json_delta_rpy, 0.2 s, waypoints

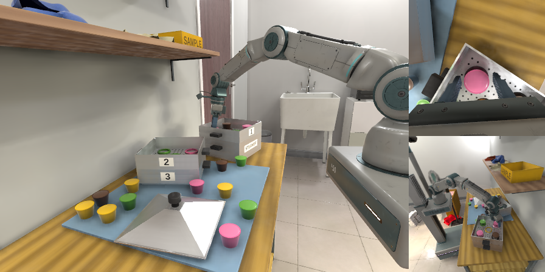R 559 -501 126, 16 4 -99, 18 -98 -1, 63. Camera 402 543 382, 18 -95 -27, -98 -18 -4

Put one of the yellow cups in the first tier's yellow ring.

{"arm": {"position": {"x": -2.2, "y": 7.6, "z": 31.8}, "rotation": {"roll": 0.0, "pitch": 0.0, "yaw": -0.5}}}
